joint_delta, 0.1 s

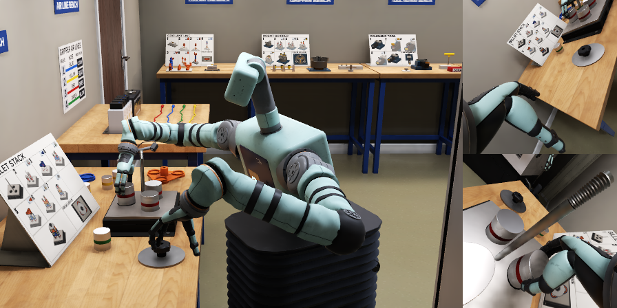R joints 33 79 -2 121 116 -81 9, 487 -277 102, 6 -1 -100, 57 82 2, 49, tips 14 6 104, 18 68 105, 3 67 105. L joints 43 85 -1 108 129 -91 13, 515 326 173, 0 0 -100, -68 73 0, 81, tips 13 10 103, 18 -89 104, 3 -90 105. Torso joints 116. Base. Camera 848 1360 707, -39 -87 -28, -91 41 0

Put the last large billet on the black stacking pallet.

R489494511513476506500485t500520498i500487498m501494499 L499500501500500500500500
